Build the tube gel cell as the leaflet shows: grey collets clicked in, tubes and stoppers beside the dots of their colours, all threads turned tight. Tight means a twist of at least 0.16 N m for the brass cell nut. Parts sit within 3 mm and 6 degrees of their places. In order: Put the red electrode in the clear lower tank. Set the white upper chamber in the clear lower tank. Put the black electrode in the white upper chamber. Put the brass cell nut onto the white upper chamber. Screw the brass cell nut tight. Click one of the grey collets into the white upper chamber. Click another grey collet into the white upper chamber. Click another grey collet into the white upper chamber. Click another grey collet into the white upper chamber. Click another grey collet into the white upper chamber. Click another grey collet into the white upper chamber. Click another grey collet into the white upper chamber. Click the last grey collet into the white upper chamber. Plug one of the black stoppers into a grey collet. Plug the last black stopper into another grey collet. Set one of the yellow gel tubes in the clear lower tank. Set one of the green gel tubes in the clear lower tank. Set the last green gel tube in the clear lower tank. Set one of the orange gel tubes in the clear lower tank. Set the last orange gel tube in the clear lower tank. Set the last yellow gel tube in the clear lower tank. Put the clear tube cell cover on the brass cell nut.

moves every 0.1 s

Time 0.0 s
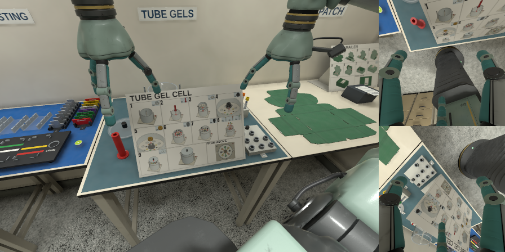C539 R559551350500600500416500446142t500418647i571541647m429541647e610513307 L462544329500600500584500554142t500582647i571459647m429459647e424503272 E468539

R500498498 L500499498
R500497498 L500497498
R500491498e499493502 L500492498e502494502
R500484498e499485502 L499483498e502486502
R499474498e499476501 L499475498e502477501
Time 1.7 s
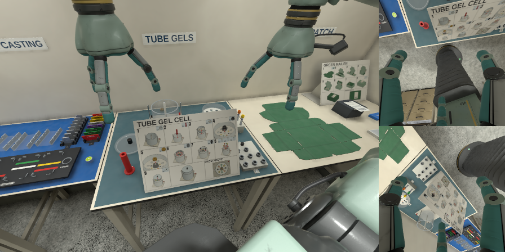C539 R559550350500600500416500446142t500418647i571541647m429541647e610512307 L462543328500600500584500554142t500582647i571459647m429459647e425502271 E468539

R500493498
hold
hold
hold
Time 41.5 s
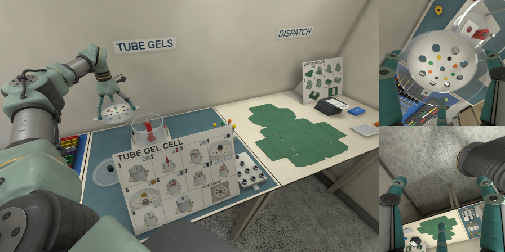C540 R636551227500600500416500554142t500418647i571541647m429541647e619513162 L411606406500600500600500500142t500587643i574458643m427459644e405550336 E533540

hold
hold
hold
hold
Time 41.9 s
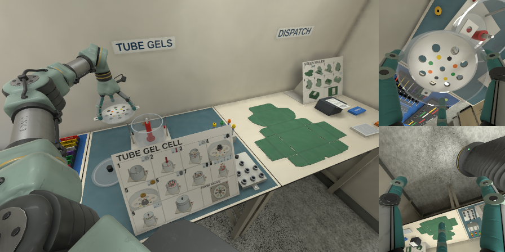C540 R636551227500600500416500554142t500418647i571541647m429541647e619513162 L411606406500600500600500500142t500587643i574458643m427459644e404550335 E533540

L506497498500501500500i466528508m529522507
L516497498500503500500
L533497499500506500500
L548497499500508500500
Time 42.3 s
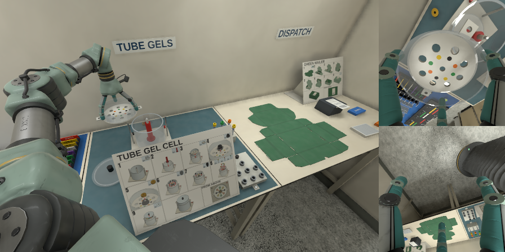C540 R636551227500600500416500554142t500418647i571541647m429541647e619513162 L416606406500600500600500497142t500587643i574458643m427459644e405550336 E533540

L560497499500510500500
L564498499500510500500
L559502499500510500500
L549506498500508499500
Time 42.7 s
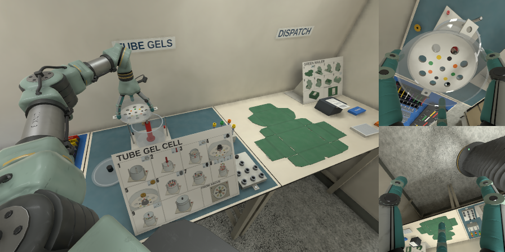C540 R636551227500600500416500554142t500418647i571541647m429541647e619513162 L436606407500600500599500486142t500587643i574458643m427459644e411549340 E533540

L532510498500506499500
L518510498t500467508i467528508m528522507
L507506499
hold
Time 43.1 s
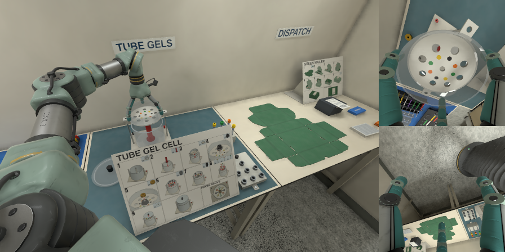C540 R636551227500600500416500554142t500418647i571541647m429541647e618513162 L445610406500600500598500481142t500587643i574458643m427459644e415551342 E533540

hold
L500498498
hold
Lm527522507
L499501499
L498504499500500501500
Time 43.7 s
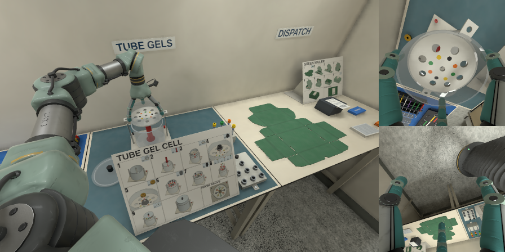C540 R636551227500600500416500554142t500418647i571541647m429541647e619513162 L445610406500600500598500481142t500587643i574458643m427459644e415551342 E533540

L498507499
L499508499
L499509499
L500509499
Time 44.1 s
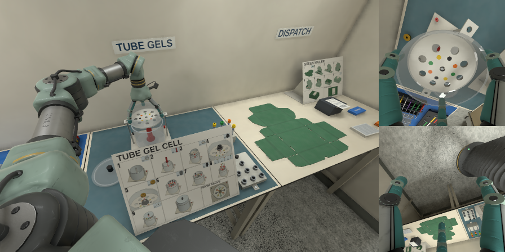C540 R636551227500600500416500554142t500418647i571541647m429541647e619513162 L445614407499600500598500481142t500587643i574458643m427459644e415552343 E533540

L500508499t500466508i468528508m526522507
L500507498
hold
hold
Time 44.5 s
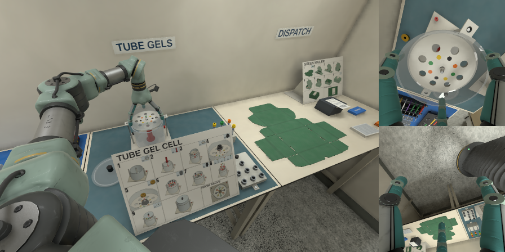C540 R636551227500600500416500554142t500418647i571541647m429541647e619513162 L445617407499600500598501481142t500587643i574458643m427459644e415554343 E533540

hold
hold
L500501499
L500504499
L500507499t500465508m525522507
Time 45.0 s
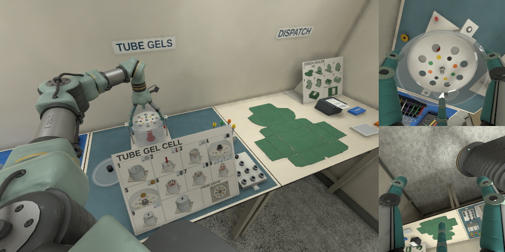C540 R636551227500600500416500554142t500418647i571541647m429541647e619513162 L445618407499600500598500481142t500587643i574458643m427459644e415554343 E533540

L499506499
L499504498
hold
L500499498
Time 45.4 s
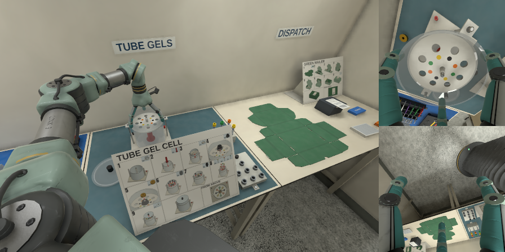C540 R636551227500600500416500554142t500418647i571541647m429541647e619513162 L445620407500600500598500481142t500587643i574458643m427459644e415555343 E533540

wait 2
L500499499t500483506i484513507m512511505
Lt500501500i500500501m500500501
Lt500501500i501500500m499499500
Lt500502500i501500501m499499501
Lt500502499i501500500m499499500
Lt500504497i503498498m496498497
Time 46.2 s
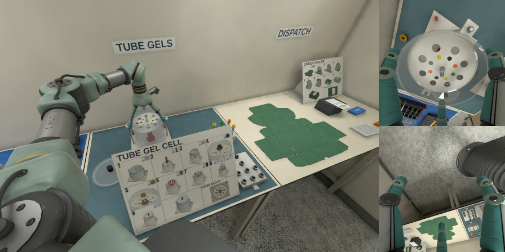C540 R636551227500600500416500554142t500418647i571541647m429541647e619513162 L445620407499600500598501481142t500591641i579455642m423456643e415555343 E533540

Lt500508493i507496494m492495493
Lt500505496i507496494m493496494
Lt500501499i503498497m496498497
Lt500498502i499500500m500499500
Lm501500501
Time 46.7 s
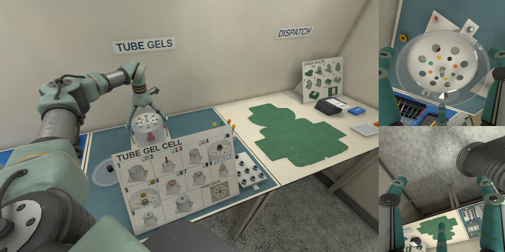C540 R636551227500600500416500554142t500418647i571541647m429541647e619513162 L445620407499600500598500481142t500596638i584452637m417452638e416555343 E533540

hold
L499498499
Lm501501500
L499497499
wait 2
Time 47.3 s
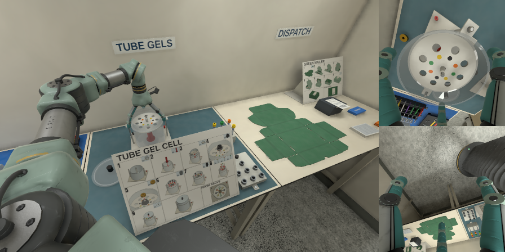C540 R636551227500600500416500554142t500418647i571541647m429541647e619513162 L445620407499600500598500481142t500595638i583452638m418453638e416555343 E533540

L500498498
L500494498
L500488499
L500478499
L500468499
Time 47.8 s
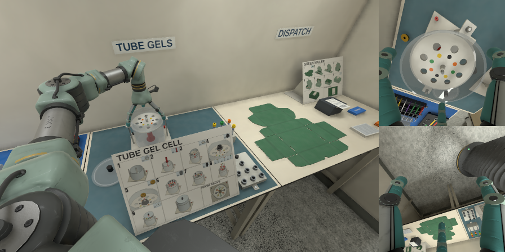C540 R636551227500600500416500554142t500418647i571541647m429541647e619513162 L445617407500600500598500481142t500595638i583452638m418453638e415554343 E533540

L501464494t500492506i493504506m505503505
L503467485500499500500t500488508i490506508m509505507
L508475471500497500500t500488507i490506507m509505507
L513483456500495500500t500489504i488507505m511506505
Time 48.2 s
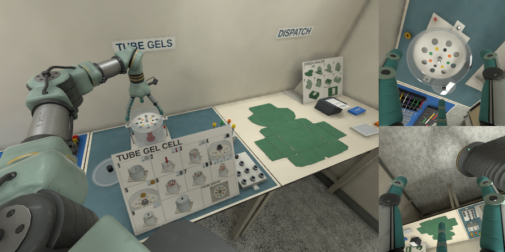C540 R636551227500600500416500554142t500418647i571541647m429541647e618513162 L446606403500600500598500482142t500585646i575457644m425457644e412549341 E533540

L516491444500493500500t500492501i488507502m511506502
L518496437500493500500m510506501
L518503436500493499500t500497499i490506500m511506500
L519511437500493499500t500496500i490506500m510506500
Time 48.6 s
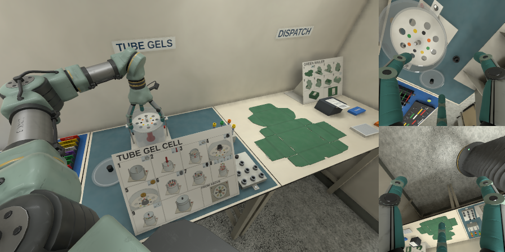C540 R636551227500600500416500554142t500418647i571541647m429541647e619513162 L452604384499600501599501489130t500576647i562464647m438464647e402550334 E533540

L517523443500493499500t500491500i490506500m510506500
L514536451499494500500t500490500i490506500m510506500
L510549463499496500500t500491500i490506500m511506500
L506558476t500492500i490506500m511506500
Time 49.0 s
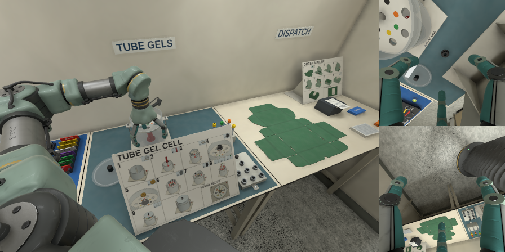C540 R636551227500600500416500554142t500418647i571541647m429541647e619513162 L457615367499600501600501497103t500565647i549472647m451471647e397555331 E533540

L503562487t500492500i490506500m510506500
L501564495500499499500t500491500i490506500m510506500
L500560498t500491500i490506500m510506500
L499553499t500490500i489506500m510506500
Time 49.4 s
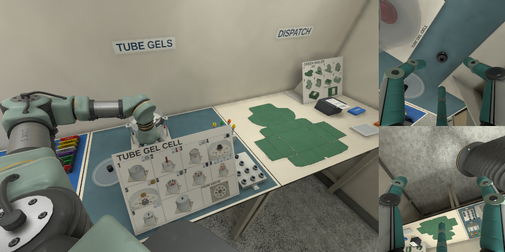C540 R636551227500600500416500554142t500418647i571541647m429541647e619513162 L458637363499600500600501498078t500555647i537479647m463478647e398561331 E533540

L499541499t500491500i489506500m510506500
L499529498t500489500i491505500m509505500
L500516499t500488500i495503500m504503500
L499507499t500488500i497502500m504502500
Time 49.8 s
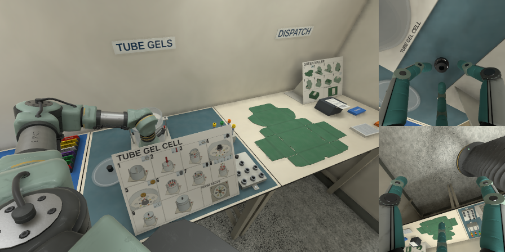C540 R636551227500600500416500554142t500418647i571541647m429541647e619513162 L458649363500600500600500498053t500541647i527485647m473484647e400565332 E533540

Lt500488500m502501500
Lt500497499i494503498m506504498
Lt500497500i499500500m501500500
Lt500496499i495502499m505503499
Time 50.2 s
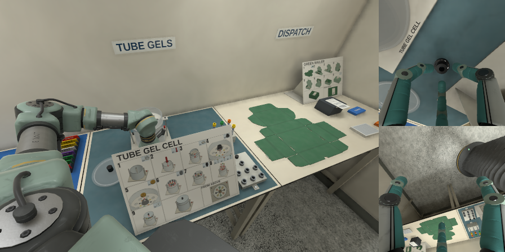C540 R636551227500600500416500554142t500418647i571541647m429541647e619513162 L458650363500600501600500498041t500533646i523487646m477487646e400565333 E533540

Lt500489497i490506496m510506496
Lt500499500i500501500m501500500
Lt500501501i505497501m495497501
Lt500504502
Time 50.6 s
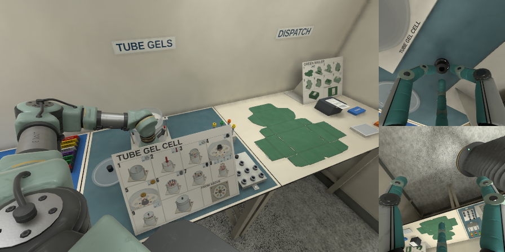C540 R636551227500600500416500554142t500418647i571541647m429541647e619513162 L458650363500600501600500498034t500528646i521488645m480488645e400565332 E533540

hold
Li502499501m498499501
hold
hold
L499503500t500497499i498502499m502501499e505498504
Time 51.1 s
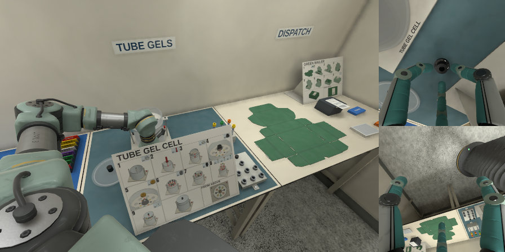C540 R636551227500600500416500554142t500418647i571541647m429541647e619513162 L458650363500600501600500498042t500529647i525485647m475485647e400565332 E533540

L499507500t500492498i491505497m509505497e505499504
L499512500t500497499i496502499m503502499e506503504
L500515499t500493498i491505497m509505497
L500514499t500503501i504498502m497498502
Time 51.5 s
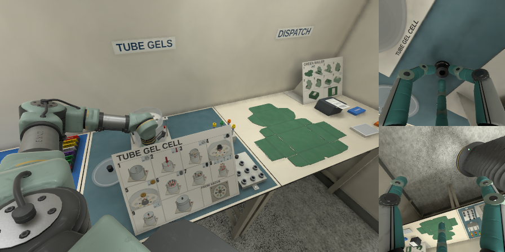C540 R636551227500600500416500554142t500418647i571541647m429541647e619513162 L458653364500600501600500498029t500524645i519489645m481489645e401566333 E533540

L500510499m496498502
L499505499
hold
L499500499499500500500
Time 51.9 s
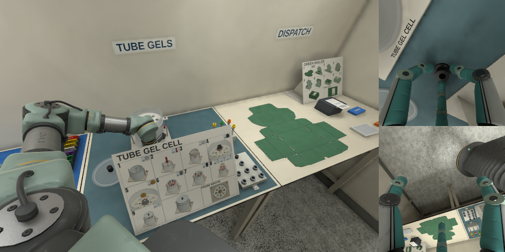C540 R636551227500600500416500554142t500418647i571541647m429541647e619513162 L458657364500600501600500498037t500527646i523487647m477487647e402567334 E533540

Lt500496500i496502500m504502500
Li495503500
Lt500496500m504503500
Lt500496500i495503500m504503500
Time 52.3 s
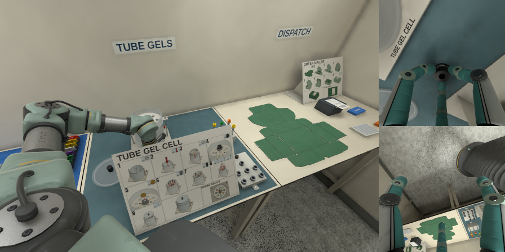C540 R636551227500600500416500554142t500418647i571541647m429541647e619513162 L458657364500600500600500498029t500523646i519489647m480489647e402567334 E533540

Lt500496500i499500500m500501500
Lt500495500
Lt500497499i495503498m505503498
Lt500492496i487508494m513507494
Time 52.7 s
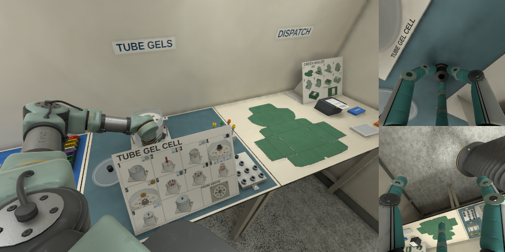C540 R636551227500600500416500554142t500418647i571541647m429541647e619513162 L458656364500600500600500498025t500520647i518490647m481490647e402567334 E533540

Lt500488493i481511490m519511490
Lt500486493i480511489m520511489
hold
Lt500487494
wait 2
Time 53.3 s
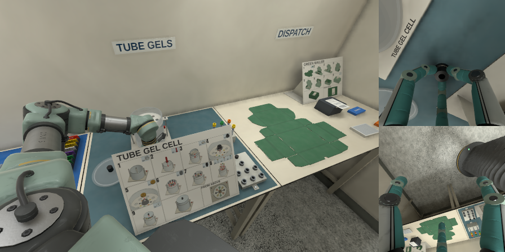C540 R636551227500600500416500554142t500418647i571541647m429541647e619513162 L458656364499600500600500498024t500519646i517490647m481490647e402567334 E533540

L500494499
L500487499
L500473500
L500461499
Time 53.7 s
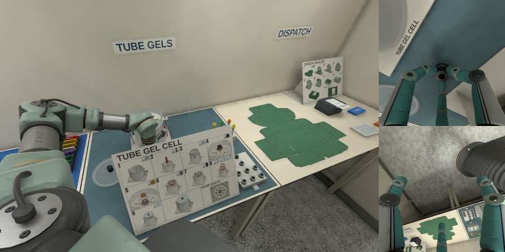C540 R636551227500600500416500554142t500418647i571541647m429541647e619513162 L458651364500600500600500498024t500519646i517490647m481490647e401566333 E533540

L500448499
L499440499
L499435501
L498434503
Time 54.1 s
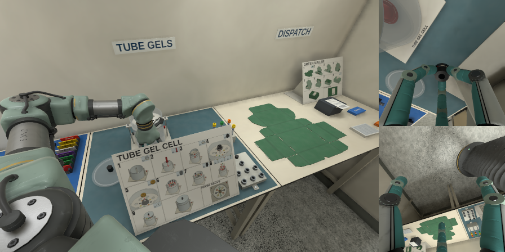C540 R636551227500600500416500554142t500418647i571541647m429541647e619513162 L458631364500600500600500498024t500519646i517490647m481490647e398560331 E533540

L497436511500501500500
L494440520
L490449533500501500500
L486458544500501500500
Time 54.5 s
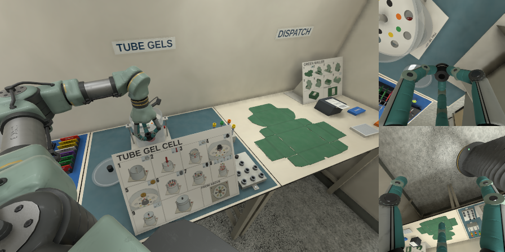C540 R636551227500600500416500554142t500418647i571541647m429541647e619513162 L456612372500600500600500497024t500519646i517490647m481490647e397555331 E533540

L483471553500502500500
L482481558
L482489560500502501500
L482494559501502501500
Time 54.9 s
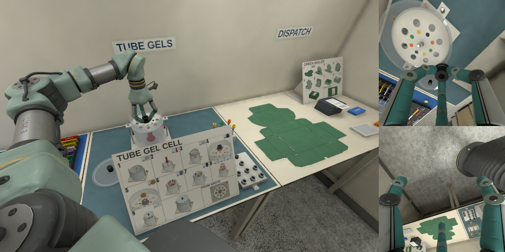C540 R636551227500600500416500554142t500418647i571541647m429541647e619513162 L451606389501600499600499495024t500519646i517490647m481490647e404551336 E533540

L484499552501502501500
L486504543501502500500
L490507529
L494508517
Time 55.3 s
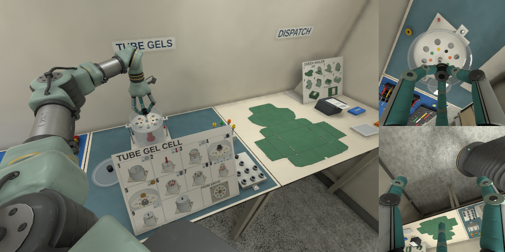C540 R636551227500600500416500554142t500418647i571541647m429541647e619513162 L445607406501600499600499493024t500519646i517490647m481490647e414550342 E533540

L497506506
hold
L499500499
hold
hold
